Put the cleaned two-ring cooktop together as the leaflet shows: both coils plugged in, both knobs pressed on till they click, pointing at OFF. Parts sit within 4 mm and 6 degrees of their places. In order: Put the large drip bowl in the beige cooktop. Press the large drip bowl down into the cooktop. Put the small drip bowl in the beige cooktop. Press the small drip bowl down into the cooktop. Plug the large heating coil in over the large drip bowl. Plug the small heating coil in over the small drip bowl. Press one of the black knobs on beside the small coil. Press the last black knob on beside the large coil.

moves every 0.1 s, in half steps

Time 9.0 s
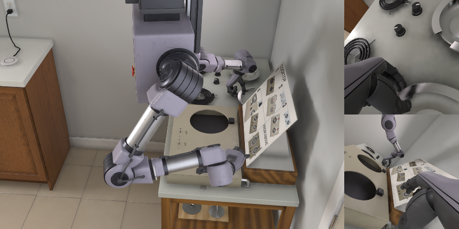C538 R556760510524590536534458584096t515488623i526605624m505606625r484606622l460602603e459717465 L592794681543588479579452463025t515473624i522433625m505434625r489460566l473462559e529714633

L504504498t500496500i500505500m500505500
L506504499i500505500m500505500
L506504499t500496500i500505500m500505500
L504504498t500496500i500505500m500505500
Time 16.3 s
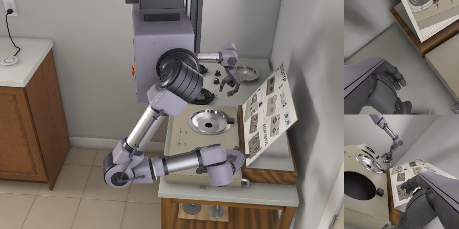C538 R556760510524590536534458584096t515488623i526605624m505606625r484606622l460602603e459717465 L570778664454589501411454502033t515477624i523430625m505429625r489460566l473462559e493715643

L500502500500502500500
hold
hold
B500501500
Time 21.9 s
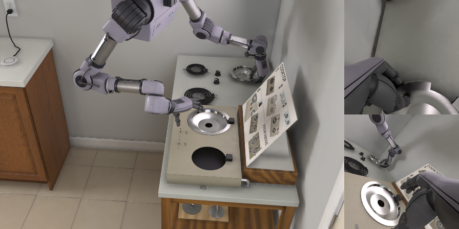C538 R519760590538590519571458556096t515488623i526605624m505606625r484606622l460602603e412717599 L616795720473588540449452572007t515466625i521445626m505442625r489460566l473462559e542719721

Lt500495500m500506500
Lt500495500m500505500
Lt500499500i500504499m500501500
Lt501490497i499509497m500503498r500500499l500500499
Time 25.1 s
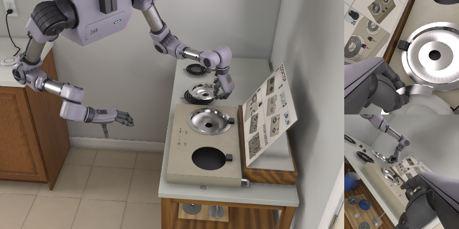C538 R442760567542590506585458530096t515488623i526605624m505606625r484606622l460602603e347717608 L554771640466589530432455557000t515463624i521450626m505450623r488458556l472460551e493724691

B478479476
B487488486
hold
hold
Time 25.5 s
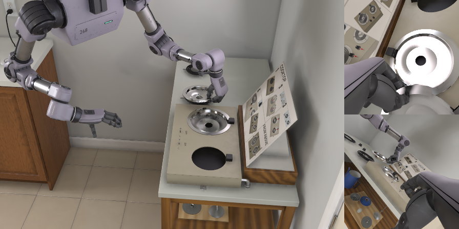C538 R433760566543590505586458527096t515488623i526605624m505606625r484606622l460602603e337717612 L548771636467589531434455560000t515463624i521450626m505450623r488458556l472460551e486724687

hold
hold
hold
hold
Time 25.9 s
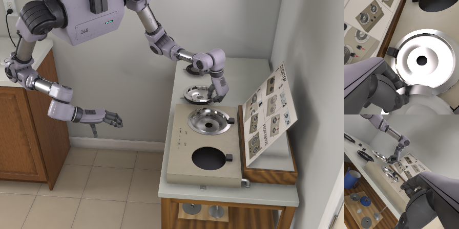C538 R434760566543590505586458527096t515488623i526605624m505606625r484606622l460602603e337717612 L549771636467589531434455560000t515463624i521450626m505450623r488458556l472460551e487724688

L502498467500476500500
L504496431501450498500
L504494404501434498500t506475489i499514494r500499500
L505492399502428497500
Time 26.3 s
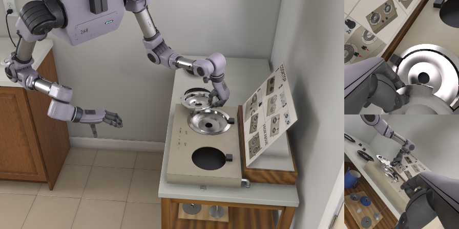C538 R434760566543590504587458527096t515488623i526605624m505606625r484606622l460602603e337717612 L549770621459589518417455532000t515464624i521450626m505450623r488458556l472460551e484728672

L506492395502424497500
L504492394502424497500
L502492392504424498500i499512495m500506497
L502492392504426498500
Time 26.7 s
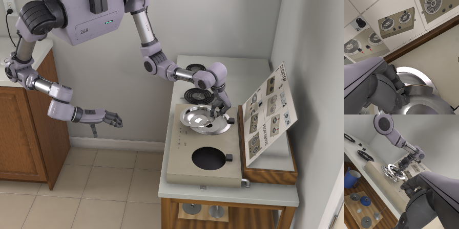C538 R434760566543590504587458527096t515488623i526605624m505606625r484606622l460602603e337717612 L549769599456590496412456484000t515465624i521450625m505450623r488457556l472460551e482727646

L502492390503424500500
L502492392503424500500
L502498397504424498500
L501504398504424498500
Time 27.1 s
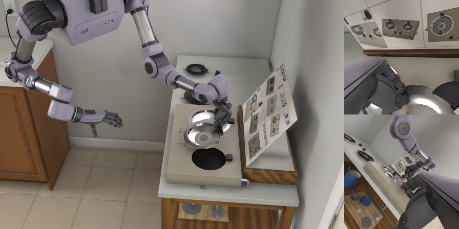C538 R434760566543590504586458527096t515488623i526605624m505606625r484606622l460602603e337717612 L550768576465590476433458439000t515465624i521450625m505450623r488457556l472460551e484718624

L499524417501430498500
L498540442501440498500
L499532474500464500500
L500514490
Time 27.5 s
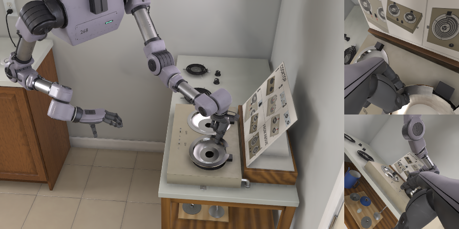C538 R434760566543590505586458527096t515488623i526605624m505606625r484606622l460602603e337717612 L550774565475591466459458419000t515465624i521450625m505450623r488457556l472460551e489708613

L502502501
L499500502500500500500
hold
L500502500
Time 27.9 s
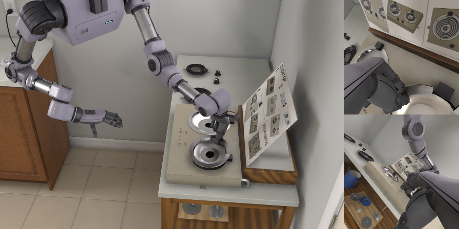C538 R434760566543590505586458527096t515488623i526605624m505606625r484606622l460602603e337717612 L550774565476591466459459419000t515465624i521450625m505450623r488457556l472460551e489708613

L502516501496500505500
L500530503494502508500t503479492i499509496m500504498
L502534504t501493498i500503499m500501499
L502532501t500501500i500499500m500499500
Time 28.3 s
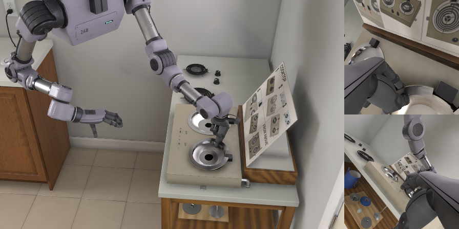C538 R434760566543590505586458527096t515488623i526605624m505606625r484606622l460602603e337717612 L550780565472589464459455420001t515466624i521450625m505450623r488457556l472460551e491707613

L501518498
Lt501500500i500498501m500499500
L496496495m500499500
L492492491t501501499i501493502m500497500
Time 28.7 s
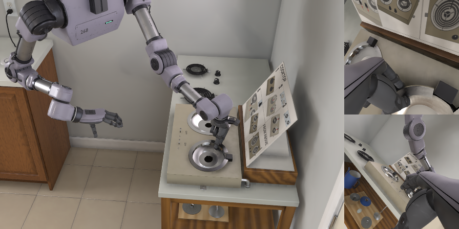C538 R434760566543590505586458527096t515488623i526605624m505606625r484606622l460602603e337717612 L550781565472589464459455420004t515468625i521449626m505449623r488457556l472460551e492706613

L493490490t501505499i501490500m500492501r500501503l500501502
L496494495t500509500i502483499m500487502r500501505l500501504
L502496501t500510500i502483497m500483501r500501505l500501504
L502496507i501488499m500488501r500501505l500501505
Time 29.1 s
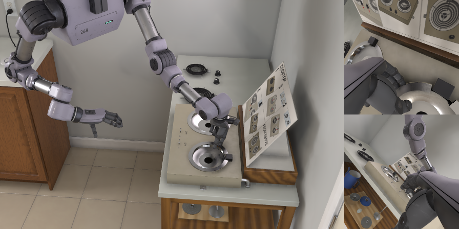C538 R434760566543590505586458527096t515488623i526605624m505606625r484606622l460602603e337717612 L550780564472589464459455420030t515477624i522432625m505432625r488458561l473461555e491707612

L503498510t500503500i500496500m500493500r500501505l500501504
L506498509t500499500r500501504l500501503
L506498509i500500501m500501500r500501503l500500502
L506496509t500498500l500500501
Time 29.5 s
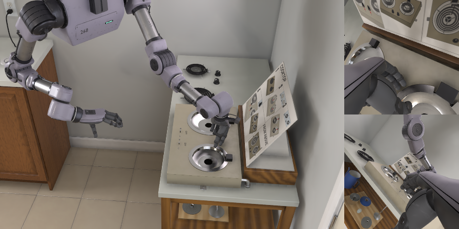C538 R434760566543590505586458527096t515488623i526605624m505606625r484606622l460602603e337717612 L550779566472589464459455420033t516477624i523430625m505429625r489460566l473462559e491708614

L502498507m500502500
Li500501500
hold
hold
L500470510501502498500
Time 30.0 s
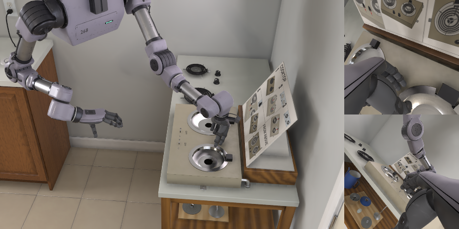C538 R434760566543590505586458527096t515488623i526605624m505606625r484606622l460602603e337717612 L551779567472589464459455420031t516476624i522431626m505431625r489460566l473462559e491708614

L500444527502504497500t499501500i500499500m500499500
L497456568506508495500
L498486608512514491500t500502500i500498500m500498500
L494506632514516491500i500498500m500498500
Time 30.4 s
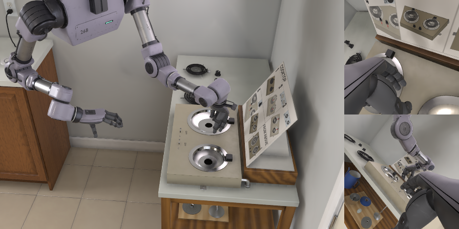C538 R434760566543590505586458527096t515488623i526605624m505606625r484606622l460602603e337717612 L550771583475592471451462422033t515478624i523429626m505429625r489460566l473462559e485717623

L494508632513516490500m500498500
L497508632513516490500t500502500i500498500m500498500
L497510632513516490500
L498510630513516490500t500503500i500497500m500497500
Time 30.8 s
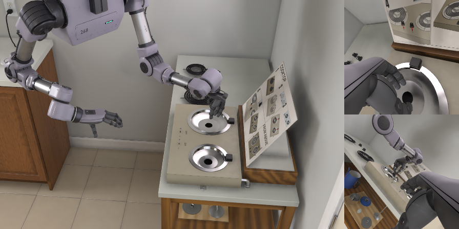C538 R434760566543590505586458527096t515488623i526605624m505606625r484606622l460602603e337717612 L550773611480596481440473425037t515479624i523427626m505427625r489460566l473462559e478727644

L496510634511516488500t500501500i500498500m500499500
L494508632511516488500t500503500i500497500m500497500
L496508634510516487500t500502500i500499500m500499500
L495510631510516487500t500504500i500497500m500497500
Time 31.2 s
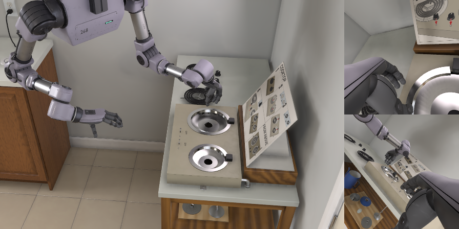C538 R434760566543590505586458527096t515488623i526605624m505606625r484606622l460602603e337717612 L549775639487599490429484431043t515482624i523424626m505425625r489460566l473462559e472731670

L497510632510516487500t500501500i500499500m500499500
L496510634510516487500t500503500i500496500m500496500
L497508632508516486500t500501500i500499500m500499500
L495512631508516486500t500504500i500496500m500496500
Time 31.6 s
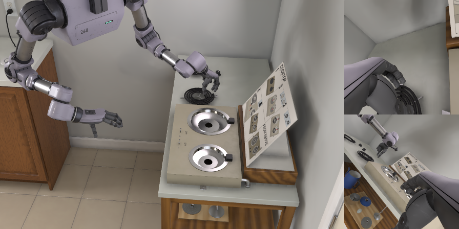C538 R434760566543590505586458527096t515488623i526605624m505606625r484606622l460602603e337717612 L549777667496600498421495439048t515484624i523422626m505422625r489460566l473462559e469723702

L494520625508516486500t500501500i500499500m500499500
L495538598507514488500t500503500i500497500m500497500
L496550566506512489500t500502500
L496538532
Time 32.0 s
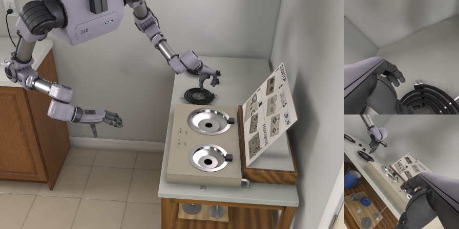C538 R434760566543590505586458527096t515488623i526605624m505606625r484606622l460602603e337717612 L548785685504600503415505447054t515487624i524419626m505419625r489460566l473462559e467710721

L499516512500502497500
hold
L500500500
L498504499
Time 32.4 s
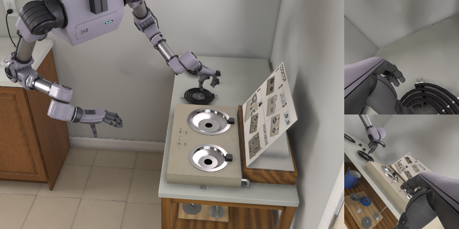C538 R434760566543590505586458527096t515488623i526605624m505606625r484606622l460602603e337717612 L548786686504600502415505448054t515488624i524419626m505419625r489460566l473462559e466710722

L500520500
L502536501
L502544501503500500500
L500540500t500497500i500502500m500502500
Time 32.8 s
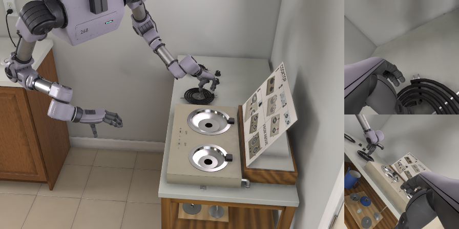C538 R434760566543590505586458527096t515488623i526605624m505606625r484606622l460602603e337717612 L549793686504600503415505448054t515488624i524419626m505419625r489460566l473462559e464714717

L498526499t500494500i500505500m500505500
L500512500m500501500
Lt500496500i500505500m500499500
Lt500501500i500501500m500501500
Lt501487499i499507499m500507499r500500499l500500499
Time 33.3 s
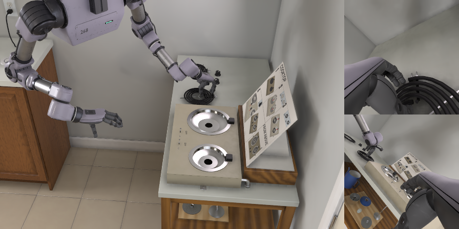C538 R434760566543590505586458527096t515488623i526605624m505606625r484606622l460602603e337717612 L549796686505600503415506448048t515484624i523423626m505420625r489460566l473462559e463716715

Lt502474494i499513497m500514497r500500497l500500497
Lt503464489i499518496m500518495
Lr500500497
Lt504465489i498520496m500519495r500500497l500500498
L500498500l500500498
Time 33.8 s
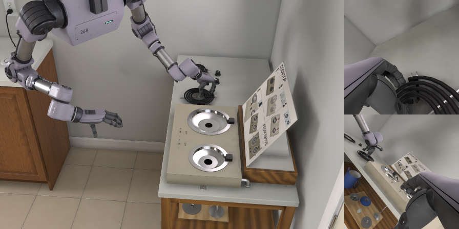C538 R434760566543590505586458527096t515488623i526605624m505606625r484606622l460602603e337717612 L549796686505600503415506448043t514481624i523424625m505422625r489460562l473462556e463716715

Lr500500497l500500498
Lm500518495r500499497l500499498
hold
Lr500499497l500499498
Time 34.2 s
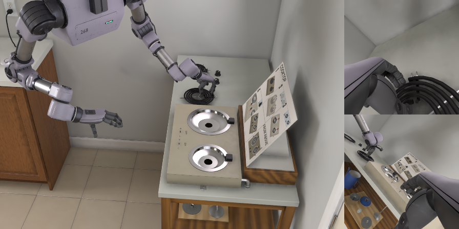C538 R434760566543590505586458527096t515488623i526605624m505606625r484606622l460602603e337717612 L549796686505600503415506448043t514481624i523424625m505422625r488459559l473461554e463716715

L500494500
L502464501
L502430501500502500500r500499499l500499498
L503402492500506500500
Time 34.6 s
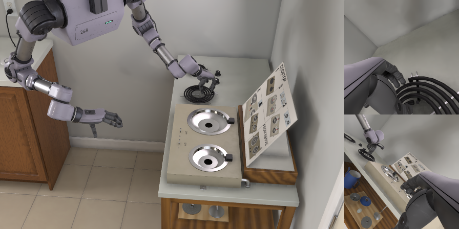C538 R434760566543590505586458527096t515488623i526605624m505606625r484606622l460602603e337717612 L549789686505600503415506448043t514482625i523425625m505422625r488459556l472461552e465712719

L502392477499508502500
L505412439499508502500
L509444404499508502500t505464488i498518496r500499500
L506476380499508502500
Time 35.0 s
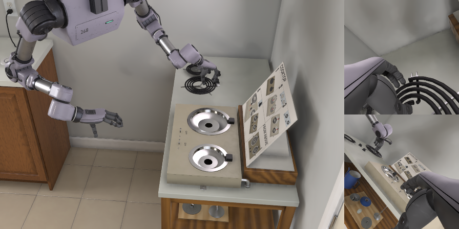C538 R434760567543590505586458527096t515488623i526605624m505606625r484606622l460602603e337717612 L549772675505600503412506453043t514482624i523425625m505422625r488458556l472460551e468710721

L508490374499508502500
L508498374500508500500
L508498374500508500500
L507498376499510502500
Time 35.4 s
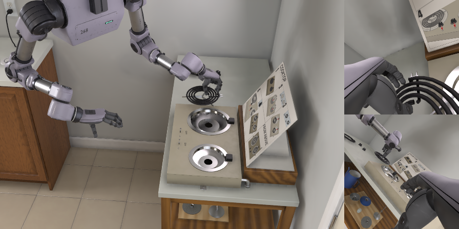C538 R434760566543590504587458527096t515488623i526605624m505606625r484606622l460602603e337717612 L551771650505600503410506458043t514482625i523424625m505422625r488457556l472460551e462728690

L510498376499510502500
L509502380500508500500
L508510384498508499500
L505532412497508500500
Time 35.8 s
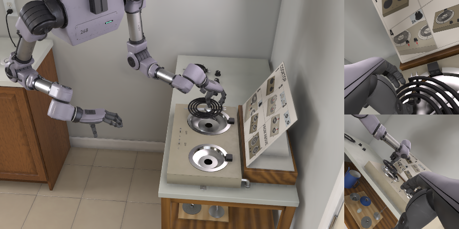C538 R434760566543590504587458527096t515488623i526605624m505606625r484606622l460602603e337717612 L553772624506600503407506464043t515482625i523424625m505422625r488457556l472460551e461732663

L504548448499506502500
L501538478499504502500
L500514493
hold
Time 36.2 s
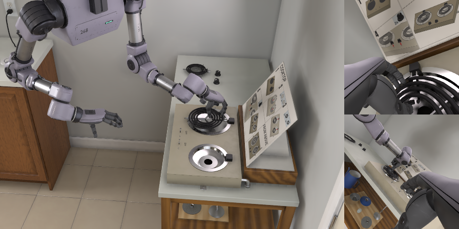C538 R434760566543590505586458527096t515488623i526605624m505606625r484606622l460602603e337717612 L553779617506600502406506467043t515482625i523424625m505423625r488457556l472460551e462732657

hold
hold
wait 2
L502498501499500502500
hold
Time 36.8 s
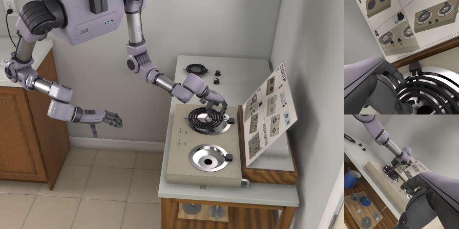C538 R434760566543590505586458527096t515488623i526605624m505606625r484606622l460602603e337717612 L553779617506600502406506467043t515482625i523424625m505423625r488457556l472460551e462732657

hold
hold
L507506500496502505500
L516514502494502508500
L523510499495502506500
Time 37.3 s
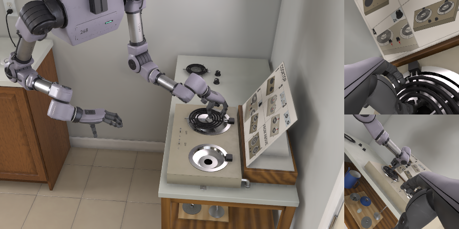C538 R434760566543590505586458527096t515488623i526605624m505606625r484606622l460602603e337717612 L554781617503600500405503468043t515482625i523424625m505423625r488457556l472460551e464732658

L523504499
L517498497499500502500
hold
hold
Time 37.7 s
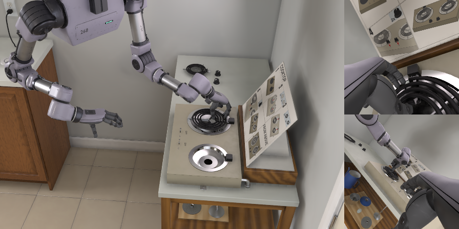C538 R434760566543590505586458527096t515488623i526605624m505606625r484606622l460602603e337717612 L558781617502600499405501468043t514482625i523425625m505423625r488457556l472460551e467732658

hold
hold
L508498499
L517496497
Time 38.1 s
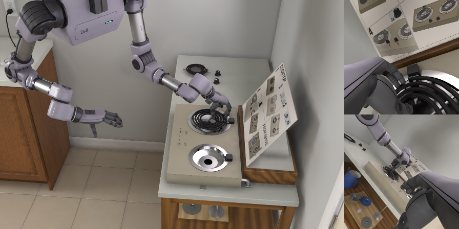C538 R433760566543590505586458527096t515488623i526605624m505606625r484606622l460602603e337717612 L558781617502600499405501468043t514482625i523425625m505423625r488457556l472460551e467731658

L522494494
L523492492t506463488m500515496
L528490489
L532488487t509460488i499512497m500512497
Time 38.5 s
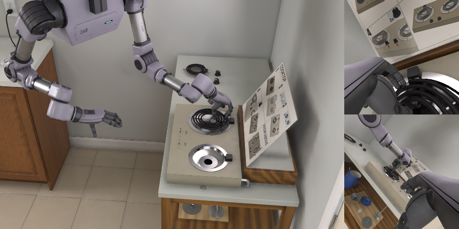C538 R433760567542590505587458527096t515488623i526605624m505606625r484606622l460602603e337717612 L560781617500600500405500468044t511487624i523430625m505427624r488457556l472460551e471731657

Lt506459488i499513496m500513495
L522488491
L504492498i499511497m500511496
L485494504
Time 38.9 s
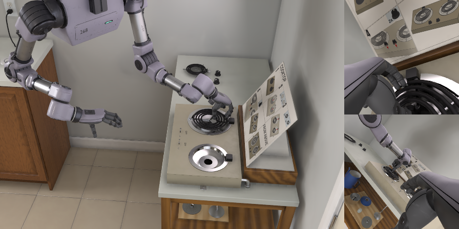C538 R433760566543590505587458527096t515488623i526605624m505606625r484606622l460602603e337717612 L560781616501600499405500468043t509487624i523430624m505427624r488457556l472460551e471731656

L485496504t509458489i499512497
L490498503t507463490i499516496m500516495
Lt506465490i498519495m500519494
hold
L499498502499500502500
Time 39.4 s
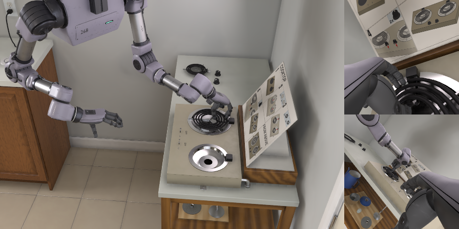C538 R434760566543590505586458527096t515488623i526605624m505606625r484606622l460602603e337717612 L559781616502600498405501469043t511483624i523426625m505424625r488457556l472460551e468731657

hold
Lt505466490
hold
L500498500
hold
L499498502499500502500
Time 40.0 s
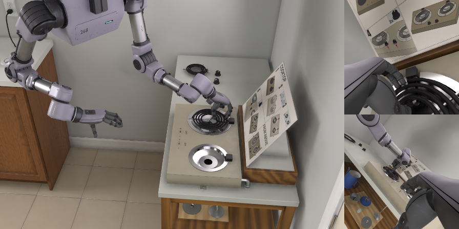C538 R434760566543590505586458527096t515488623i526605624m505606625r484606622l460602603e337717612 L559781616502600498405501469043t510483624i523427625m505424625r488457556l472460551e469731657

hold
L500498500t504466490
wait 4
L499500502500500500500t502480497i499511498m500510497
L498500503503498500500t500498500i500501500m500501500
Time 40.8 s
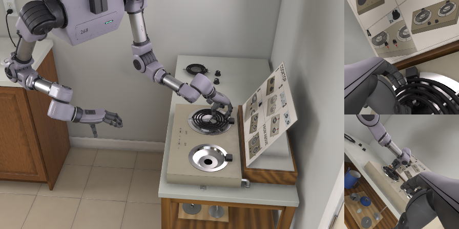C538 R434760566543590505586458527096t515488623i526605624m505606625r484606622l460602603e337717612 L559781616502600497405501469043t510484624i523427625m505424625r488457556l472460551e469731658

L496500505t500501500i500499500m500499500
hold
Li500499500m500499500
Lt500501500
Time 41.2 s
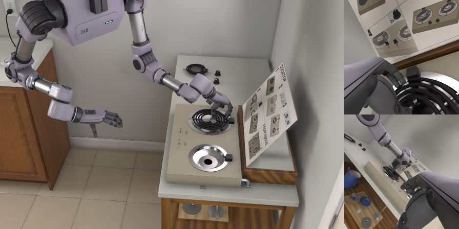C538 R434760566543590505586458527096t515488623i526605624m505606625r484606622l460602603e337717612 L559781616502600499405501468048t510486624i523424625m505422625r488457556l472460551e468731657

Lt500504499i500496500m500496500
Lt502507500i501493500m500493500r500502504l500501504
Lt503504500i501492500m500492500r500501505l501502505
Lt504501500i500496500m500493500r500501505l501502506
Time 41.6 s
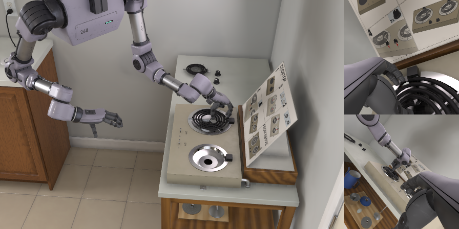C538 R434760566543590505586458527096t515488623i526605624m505606625r484606622l460602603e337717612 L559781616502600499405501468059t513490624i524417625m505415625r488458560l473462555e468731657

L500500500t503499500i500501500m500495500r500501505l500501505
Lt502498500i500502500r500501505
L503496500r500501504l500500502
L503490500m500500501l500500501
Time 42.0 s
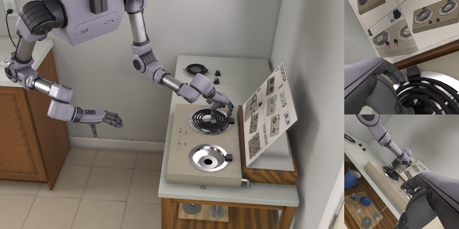C538 R434760566543590505586458527096t515488623i526605624m505606625r484606622l460602603e337717612 L559781616502600499405501468059t515489624i524418625m505411625r489459565l473462559e468731657

L503472500t500497500i500503500m500503500l500500501
L500446500t500495500i500505500m500507500
L500442500m500510500
L500464500t500496500i500505500m500511500
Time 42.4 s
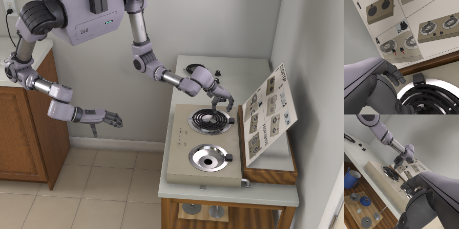C538 R434760566543590505586458527096t515488623i526605624m505606625r484606622l460602603e337717612 L559771616502600499405501468048t515484624i523423625m505420625r489460566l473462559e469731657

Lt500497500i500504500m500505500
Lt500497500m500505500
Lt500501500i500501500m500501500
Lt500494499i500504499m500504499r500500499l500500499
Lt499500500i500501500m500501500r500500501l500501500
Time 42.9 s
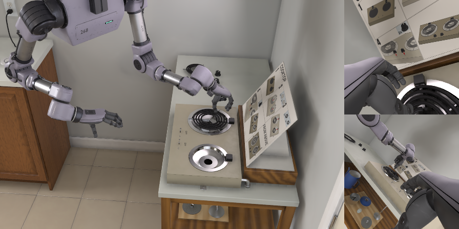C538 R434760566543590505586458527096t515488623i526605624m505606625r484606622l460602603e337717612 L559771616502600499405501468041t515482624i523427625m505425625r489460566l473462559e469731657

L498500499t500498500i500501500l500500501
Lt500492499i500503499m500504499r500500499l500500499
Lt500499500i500499500m500501500r500501500l500499500
hold
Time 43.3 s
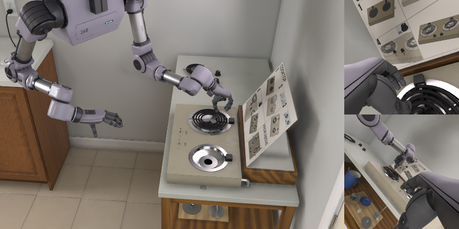C538 R434760566543590505586458527096t515488623i526605624m505606625r484606622l460602603e337717612 L559771616502600499405501468033t515476624i523429625m505428625r489460566l473462559e469731657

Lt500504501m500498501r500500501l500500501
hold
B498501507
B496502519
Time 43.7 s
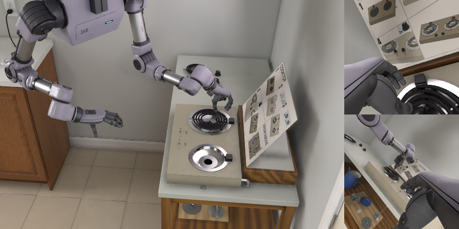C538 R434760567543590505586458528096t515488623i526605624m505606625r484606622l460602603e337717612 L559771618502600499406501467038t515480624i523427625m505427625r489460566l473462560e469731658

B492503534
B489504547
B486504560
B484505569
